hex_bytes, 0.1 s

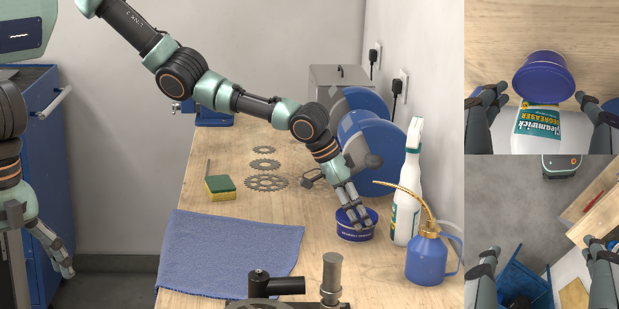R -285 467 717, 0 100 0, 72 0 69, 126, tips 0 -75 146, 12 74 147, -12 74 147. L 280 651 1290, 49 86 -9, 7 7 100, 106, tips 0 62 145, 12 -61 146, -12 -61 147. Camera 710, 0 37 93, 100 0 0

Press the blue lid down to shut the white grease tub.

8008008008008008000008008008008008008008008008007E97FD7D7800800800273800800800800800800800800800
